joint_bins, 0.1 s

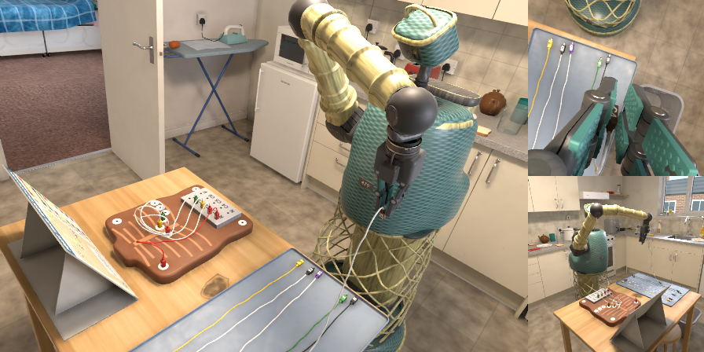R joints 139 0 67 87 -25 -84 62, 547 244 408, -24 -2 -97, -10 99 0, 11. Torso joints 513. Base. Camera 1241 535 846, -61 -60 -51, -75 65 12

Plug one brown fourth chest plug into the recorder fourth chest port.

131 127 127 122 124 128 125 1 128 128 128 128
